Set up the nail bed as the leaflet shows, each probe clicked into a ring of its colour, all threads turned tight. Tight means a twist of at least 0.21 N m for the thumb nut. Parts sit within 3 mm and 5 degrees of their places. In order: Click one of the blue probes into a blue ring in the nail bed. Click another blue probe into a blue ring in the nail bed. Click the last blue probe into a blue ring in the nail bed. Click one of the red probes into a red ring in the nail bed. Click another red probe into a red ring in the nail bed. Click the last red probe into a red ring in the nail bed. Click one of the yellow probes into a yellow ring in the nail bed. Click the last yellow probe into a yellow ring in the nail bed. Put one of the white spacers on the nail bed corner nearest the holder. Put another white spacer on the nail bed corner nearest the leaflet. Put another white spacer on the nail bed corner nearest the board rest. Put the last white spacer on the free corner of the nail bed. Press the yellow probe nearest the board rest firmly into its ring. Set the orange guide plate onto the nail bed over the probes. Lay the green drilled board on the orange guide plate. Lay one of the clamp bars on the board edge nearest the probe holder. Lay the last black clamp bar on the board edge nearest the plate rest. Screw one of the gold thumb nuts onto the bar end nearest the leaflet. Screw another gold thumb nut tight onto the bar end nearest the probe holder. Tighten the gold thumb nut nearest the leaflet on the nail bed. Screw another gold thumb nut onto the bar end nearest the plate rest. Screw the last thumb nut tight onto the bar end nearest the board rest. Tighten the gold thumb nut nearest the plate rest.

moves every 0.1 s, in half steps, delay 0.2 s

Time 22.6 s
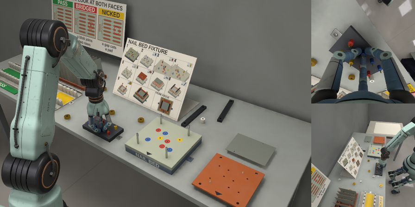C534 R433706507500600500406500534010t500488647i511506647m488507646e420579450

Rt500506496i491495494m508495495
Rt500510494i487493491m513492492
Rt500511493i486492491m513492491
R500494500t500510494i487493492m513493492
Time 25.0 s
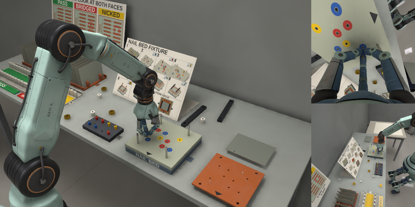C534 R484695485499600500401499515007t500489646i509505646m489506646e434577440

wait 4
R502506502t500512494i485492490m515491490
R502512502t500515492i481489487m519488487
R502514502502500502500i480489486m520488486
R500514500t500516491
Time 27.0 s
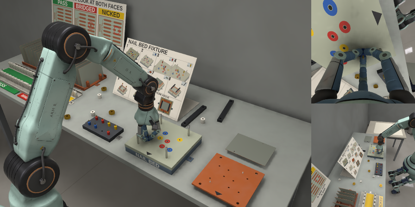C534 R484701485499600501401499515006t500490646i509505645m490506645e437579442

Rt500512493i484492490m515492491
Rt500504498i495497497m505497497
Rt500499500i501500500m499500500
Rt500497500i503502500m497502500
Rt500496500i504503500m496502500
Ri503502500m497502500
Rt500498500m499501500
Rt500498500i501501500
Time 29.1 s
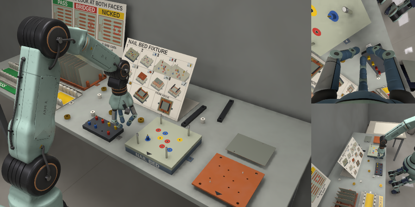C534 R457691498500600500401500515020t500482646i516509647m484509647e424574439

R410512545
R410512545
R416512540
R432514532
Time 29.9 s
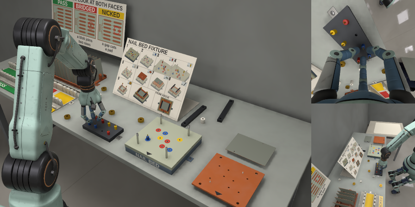C534 R425698514501600499401501516020t500482646i516509647m484509647e417577448

hold
R500500500
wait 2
R500506500
R500514500
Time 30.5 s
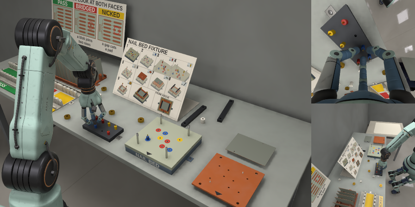C534 R425699514500600500401500516020t500482646i516509647m484509647e417578450

R500524498
R500528498500502500500
R500524500
R500518500
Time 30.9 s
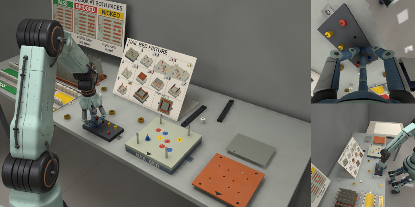C534 R425703513500600500401500516020t500482646i516509647m484509647e417579451

hold
hold
hold
Rt500504500i495498500m504497500
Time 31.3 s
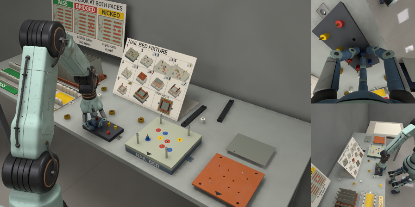C534 R425706513500600500401500517020t500482646i516509647m484509647e418580454

hold
Rt500504500i495498500m505497500
Rt500504501i495497500m505498500
Rt500504501i495497500m505498500
Rt500505500i497498500m501500500
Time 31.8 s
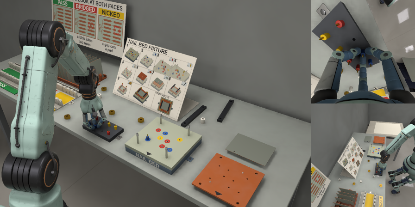C534 R425706513500600500401500517011t500486646i511507647m488506647e417580453

Rt500503498i495497497m505497497
R500502500t500507495i490494493m511494493
Rt500510493i485491490m515491490
Ri486492491m514492491
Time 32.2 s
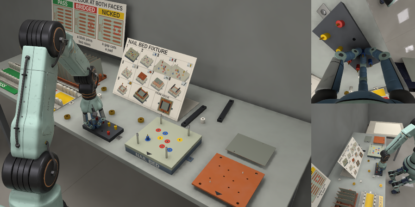C534 R425706513500600500401500517008t500488647i510506648m489506647e417580453

R500492500t500510495
R500480500i487492492
R508462499
R521446495
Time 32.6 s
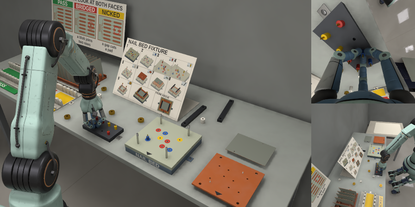C534 R425705513500600500401500517007t500488646i509506646m490505646e417580453

R546448488
R577466479500498500500
R598484476
R604492477
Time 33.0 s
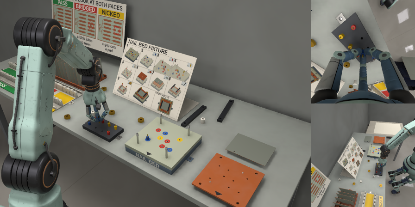C534 R432695511500600500401500517007t500488646i509506646m490505646e418576447

R602496474
R602496472
R604496475
R602496476
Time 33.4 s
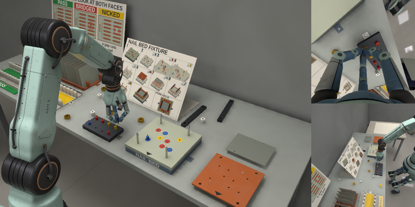C534 R455693506499600500401499516007t500488646i509505646m490505646e424576444

R602496474
R604496475498498498500
R602498474
R600498476
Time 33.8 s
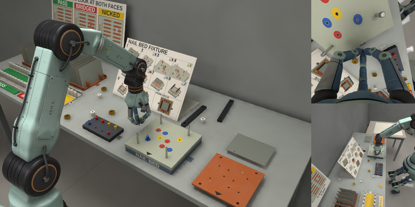C534 R477692500500600500401500516007t500488646i509505646m490505646e431578445

R590500477m512492493
R573504481
R546510490
R519518496
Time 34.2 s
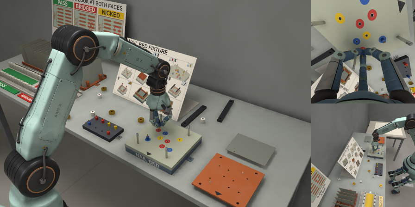C534 R498692495500600500401500515007t500488646i509505646m490505646e441583446

R504518500
R500510500
hold
hold
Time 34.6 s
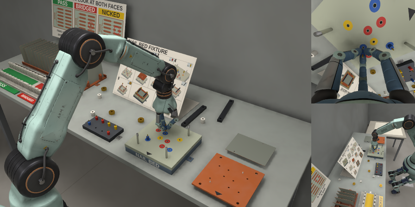C534 R502695494500600500401500515007t500488646i509505646m490505646e445586447

hold
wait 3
R498504502500500502500t500515492i481489487m518490488
R498510502t500516491i480488486m520489487
R498514502500500502500i480488485m520489486
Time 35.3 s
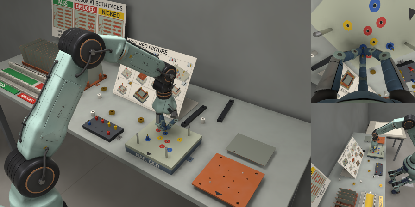C534 R502695494500600500401500515007t500488646i509505646m490505646e445586447

R500516502
R500518500
R500518500
R500520500
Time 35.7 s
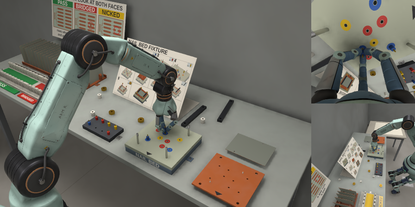C534 R502698494499600500401499515006t500488646i509505646m491505646e446587448

R500522500
R498524500
R498524500
R498518500
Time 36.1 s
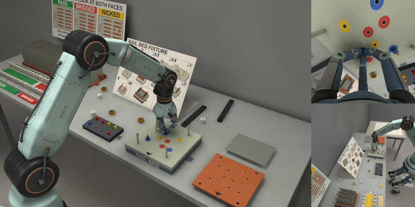C534 R502701494499600500401499515006t500488646i509505646m491505646e447588449

R498512500500500502500
R498504500
R500496500
hold
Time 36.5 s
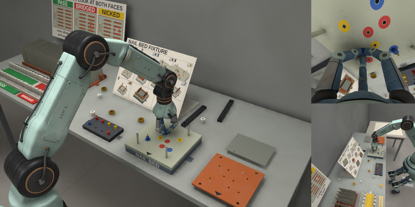C534 R502701494499600500401499515006t500488645i509505645m491505645e447588449

hold
Rt500512494i484491490m516491490
Rt500504498i494497497m506497497
Rt500499500i501500500m499500500
Rt500497500i503501500m497502500
Rt500496500i504502500m497502500
hold
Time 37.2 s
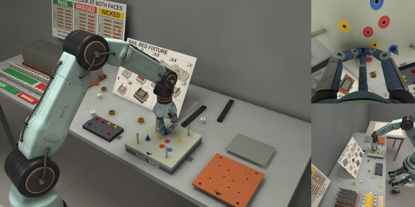C534 R502701494499600500401499515008t500487646i510506646m490505646e447588449

Ri503502500m497502500
Rt500499500
R500498500t500499500i502501500m497502500
R500488500
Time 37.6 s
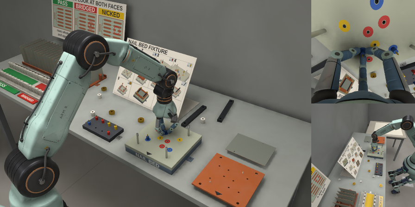C534 R502700494499600500401499515016t500483646i514508646m487508646e447588449

R496476501
R483464504
R467458510t500499501
R439470519
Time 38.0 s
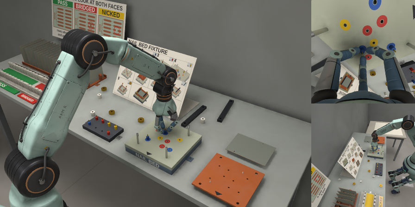C534 R501697494499600500401499515020t500482646i515509646m484509646e446587448

R414486526
R404496528
R402498528
R402500528
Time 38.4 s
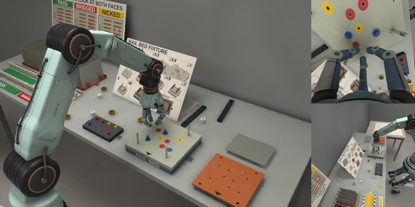C534 R486692499499600500401499515021t500481647i515509646m484509646e438582446

R404500528
R404500530
R402500530
R402500528502500500500
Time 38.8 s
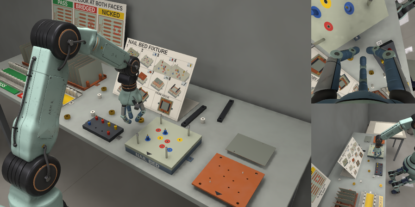C534 R465691505499600500401499515021t500481647i515509646m484509646e429578445

R402500528
R404500528
R402500530
R404500528
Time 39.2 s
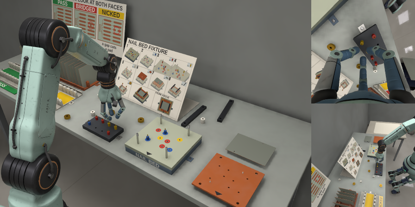C534 R444691511500600500401500515021t500481647i515509646m484509646e422576445

R406504529
R420516524
R437526518
R467530510
